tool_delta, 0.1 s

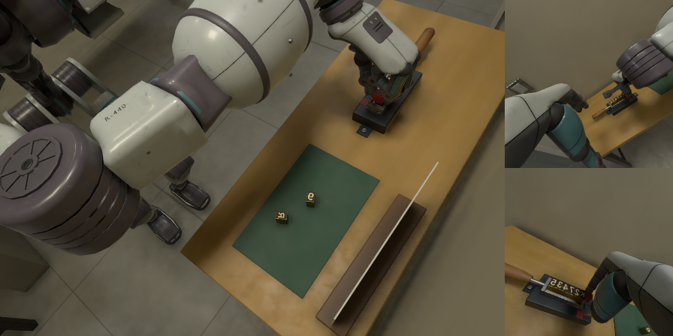R 145 510 404, 5 100 -2, 70 -5 -72, 5, tips 22 39 152, 24 74 155, 9 55 79. L 119 329 641, 0 100 0, -77 0 63, 119, tips 21 14 152, 30 -128 154, 6 -130 154. Camera 582, -16 87 46, 98 18 0

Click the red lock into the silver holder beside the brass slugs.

R500500503500500500495t501510497i501489497m500500500 L500500500t500500500i500499500
